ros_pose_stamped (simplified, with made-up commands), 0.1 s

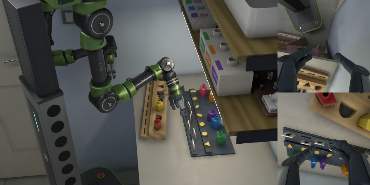R 439 -295 934, 13 -7 -99, 17 98 -5, 43, tips 0 -30 145, 12 30 147, -12 29 146. L 335 191 939, 0 1 -100, 38 93 1, 60, tips 0 39 145, 12 -38 146, -12 -38 146. Base. Camera -474 -1446 2108, 42 69 -59, 84 -55 -5
right_pose: {position: {x: 0.4395, y: -0.2948, z: 0.9336}, orientation: {x: 0.083, y: 0.994, z: -0.029, w: 0.069}}
right_gripper: {position: 0.0429}
right_thumb: {thumb_x: 0.0000, thumb_y: -0.0304, thumb_z: 0.1454}
right_index: {index_x: 0.0115, index_y: 0.0297, index_z: 0.1467}
right_middle: {middle_x: -0.0115, middle_y: 0.0295, middle_z: 0.1464}
left_pose: {position: {x: 0.3347, y: 0.1909, z: 0.9392}, orientation: {x: -0.191, y: -0.982, z: -0.003, w: 0.001}}
left_gripper: {position: 0.0596}
left_thumb: {thumb_x: 0.0000, thumb_y: 0.0388, thumb_z: 0.1453}
left_index: {index_x: 0.0115, index_y: -0.0379, index_z: 0.1464}
left_middle: {middle_x: -0.0115, middle_y: -0.0379, middle_z: 0.1464}
base: {forward: 0.0000, left: 0.0000, turn_left: 0.000}

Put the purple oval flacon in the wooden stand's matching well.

right_pose: {position: {x: 0.4766, y: -0.3062, z: 0.9321}, orientation: {x: 0.182, y: 0.977, z: -0.047, w: 0.099}}
right_gripper: {position: 0.0430}
right_thumb: {thumb_x: 0.0000, thumb_y: -0.0302, thumb_z: 0.1453}
right_index: {index_x: 0.0115, index_y: 0.0298, index_z: 0.1466}
right_middle: {middle_x: -0.0115, middle_y: 0.0296, middle_z: 0.1463}
left_pose: {position: {x: 0.3345, y: 0.1909, z: 0.9392}, orientation: {x: -0.191, y: -0.982, z: -0.003, w: 0.001}}
left_gripper: {position: 0.0600}
left_thumb: {thumb_x: 0.0000, thumb_y: 0.0396, thumb_z: 0.1451}
left_index: {index_x: 0.0115, index_y: -0.0382, index_z: 0.1465}
left_middle: {middle_x: -0.0115, middle_y: -0.0382, middle_z: 0.1465}
base: {forward: -0.0001, left: 0.0000, turn_left: 0.000}
